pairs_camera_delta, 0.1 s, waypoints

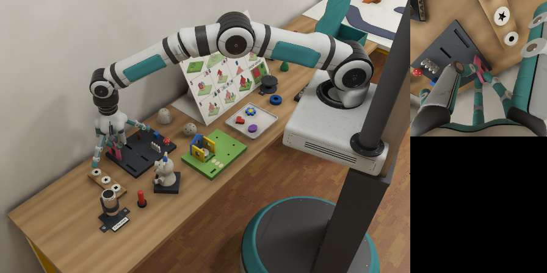R -300 24 1401, -1 72 70, -75 -47 47, 17, tips 0 -16 146, 113 -37 129, 10 14 147, -11 14 147, -113 -36 129. Base. Camera 1083, 0 -72 -70

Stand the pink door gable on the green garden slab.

position x=+0 y=+0 z=+0 grip=-10 thumb thumb_x=+0 thumb_y=+6 thumb_z=-4 index index_x=-5 index_y=+2 index_z=+4 middle middle_x=-5 middle_y=-5 middle_z=-4 ring ring_x=+4 ring_y=-5 ring_z=-4 little little_x=+5 little_y=+2 little_z=+5 | base forward=+0 left=+0 turn_left=+0.0
